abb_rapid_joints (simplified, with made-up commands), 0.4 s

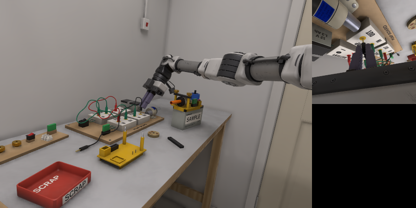R joints 53 81 -75 29 -75 89 91, 847 -341 859, 24 48 -84, -89 45 0, 10. Torso joints 623. Base. Camera 377 411 1079, 46 -86 -23, -86 -49 10
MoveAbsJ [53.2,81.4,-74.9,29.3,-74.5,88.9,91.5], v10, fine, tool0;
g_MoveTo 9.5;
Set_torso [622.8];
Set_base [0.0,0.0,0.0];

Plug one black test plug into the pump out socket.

MoveAbsJ [52.8,80.9,-75.0,28.5,-74.6,88.5,90.9], v20, fine, tool0;
g_MoveTo 0.0;
